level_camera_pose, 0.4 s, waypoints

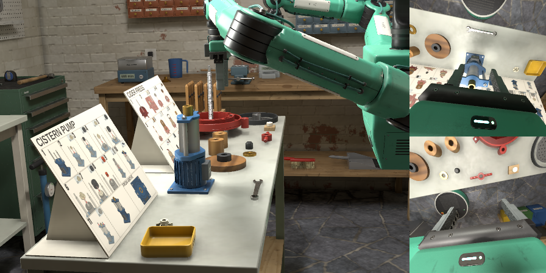R 250 200 2112, 0 100 0, 18 0 98, 110. L 41 215 1570, 1 100 0, -18 0 -98, 62. Base. Camera 521, -1 23 97, 100 4 0
R562550778500600500518500598110 L510554643501600500482500402062 B500500500

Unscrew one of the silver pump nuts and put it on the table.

L483562635500600500483500402025
